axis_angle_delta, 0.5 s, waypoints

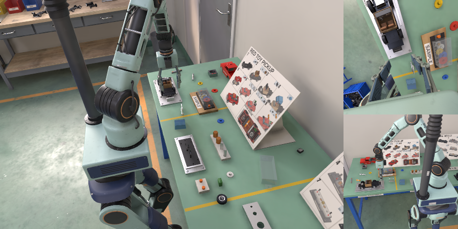R 264 417 116, 1 0 -100, 100 -6 1, 71. Base. Camera 111 -692 835, 10 77 -63, 98 -20 -9

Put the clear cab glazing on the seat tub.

position: 0.5 -15.7 -1.2; rotation: -0.13 0.14 -0.98 4.7; gripper: 7.3
base: 0.0 0.0 0.0
